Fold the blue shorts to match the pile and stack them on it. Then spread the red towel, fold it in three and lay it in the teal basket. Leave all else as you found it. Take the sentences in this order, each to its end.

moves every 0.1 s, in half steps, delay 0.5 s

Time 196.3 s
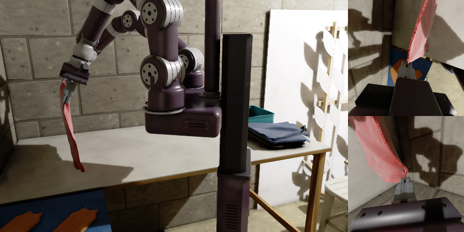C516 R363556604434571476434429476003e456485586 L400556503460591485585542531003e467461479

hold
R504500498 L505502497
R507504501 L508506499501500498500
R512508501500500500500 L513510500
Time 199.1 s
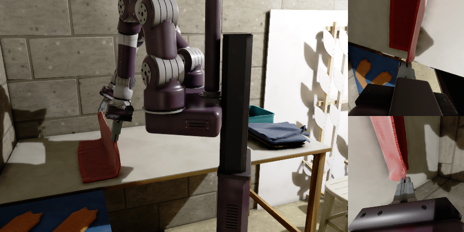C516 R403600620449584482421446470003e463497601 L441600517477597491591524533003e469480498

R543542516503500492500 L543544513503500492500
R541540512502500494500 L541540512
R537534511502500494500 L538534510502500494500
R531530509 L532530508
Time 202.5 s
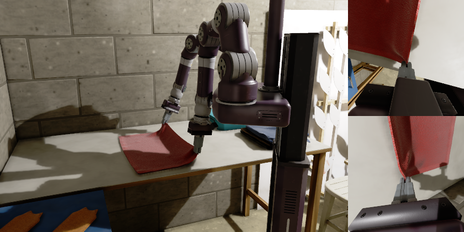C516 R483624649460590486415457469003e526511631 L521624546487599496593514534003e534500531

hold
hold
hold
hold
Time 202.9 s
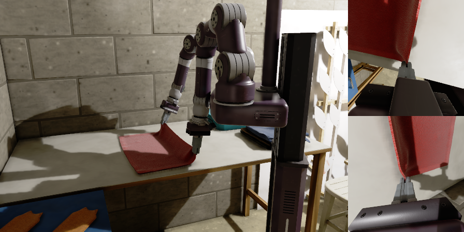C516 R482625649460591486415458468003e525511631 L520624546487599495593514534003e533500531

hold
hold
hold
L502498497
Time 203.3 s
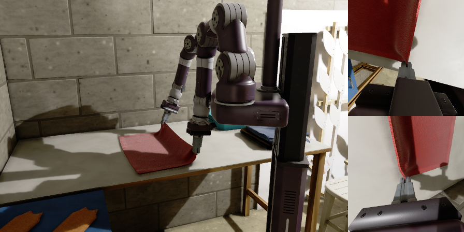C516 R482625649460591486415458468003e525511631 L520624546487599496593514534003e533500531

hold
R504498498 L505500497
R507504501 L507506498498500499500
R512510501 L510512500500498497500
R515518504 L515518504502498494500
R516522505 L518522504503500492500
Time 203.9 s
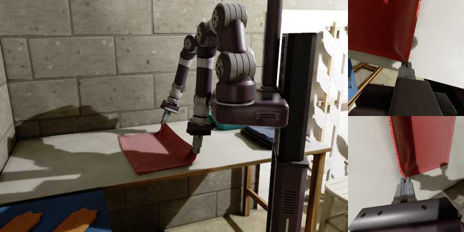C516 R482625649460591486415458468003e525511631 L521624546487599496593514534003e534500531

R519524505 L520524503505500491500
R519522505 L519522505505500491500
R516516505 L516518502505500491500
R512510501500500500512 L512512501505500491512
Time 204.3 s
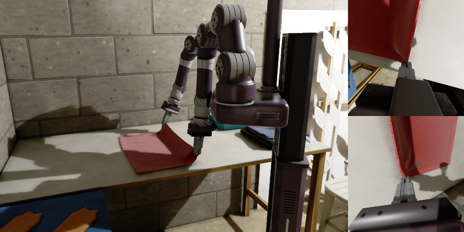C516 R484627650460591485415458468003e526513632 L522627547489599495593512535003e534502533

R508506499 L508506499505500491500
R504502498501500498515 L506502499503500492525
R503498500
L501498498501500498500
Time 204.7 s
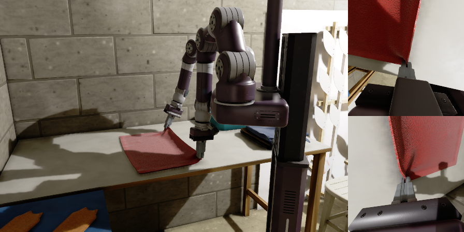C516 R487632651460590486415457468003e528517633 L526632548495600498594506535003e533506537

R504496498
R502496497
hold
L500498500
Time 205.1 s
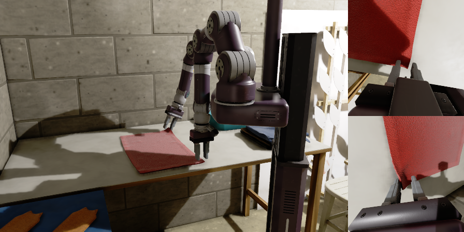C516 R488633652461591486415458468030e529518634 L527633548500600499594500535030e530506540

hold
L500500497502500501500
L500500497
hold
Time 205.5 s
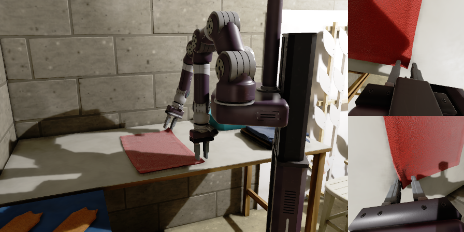C516 R488633652461591486415458468030e529518634 L527633548500600500594500535030e530506540

Le498498509
R501496498500500500510 L500498497499500502510
R504490498 L502490497
R507480501 L506482499e509484492
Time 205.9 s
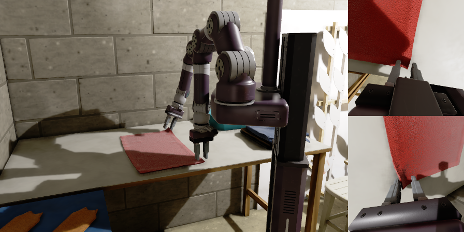C516 R488633652461591486415458468030e529518634 L527633548500600500594500535030e530506539

R510466500 L509468502e512472481
R510454500e506480499 L510458500e513464477
R508442499e511482493 L499448502e503454477
R507432498 L482442501
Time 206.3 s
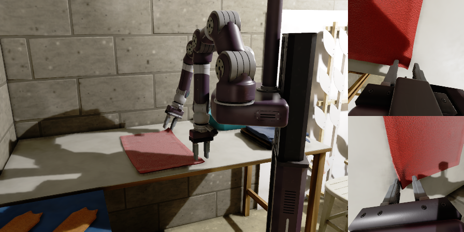C516 R488632652461591486415458468040e529517634 L527632548499600500594501535040e530506539

R504424498 L456440501
R502426497 L436440498
R501432498 L422442495500500500500
R500436497 L418442491
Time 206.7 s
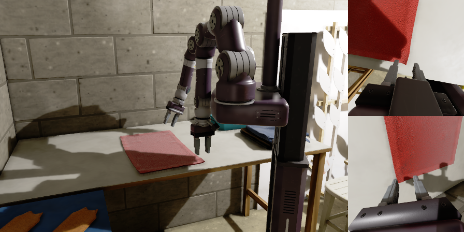C516 R490624652460591485415458468040e531510632 L528624549500600500594500534040e532498535

R500450497 L428450492
R501464498 L447460494
R502480497 L470478497
Re493488515 L488490499
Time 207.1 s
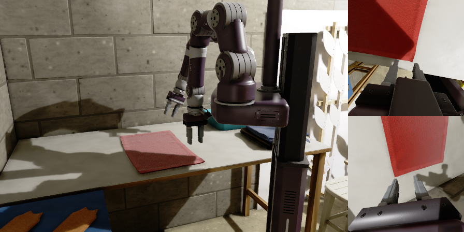C516 R491609652460591486415458468040e534498629 L516611549500600501594500534040e526488528

hold
hold
hold
L501500496 B501503495
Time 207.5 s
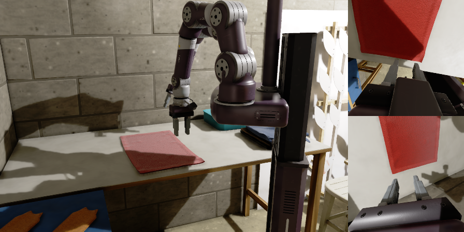C516 R490601652461591486415458468040e535492627 L504603548500600501594500534040e521483523

B502507486
B503513475
B504518466
B506523456
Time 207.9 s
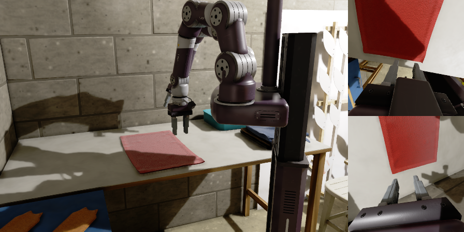C516 R490602652461591486415458468040e535492627 L504603548500600500594500534040e520483523

B508528447
R501498498 B509532440
B510535433
B511538427
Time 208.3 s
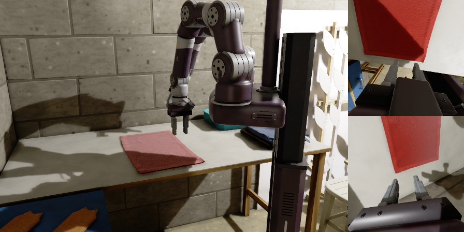C516 R497602653460591488413458474040e539491625 L503603548500600500596500528040e518483522

L501498498 B512540422
B513542419
B513543417
B513543416
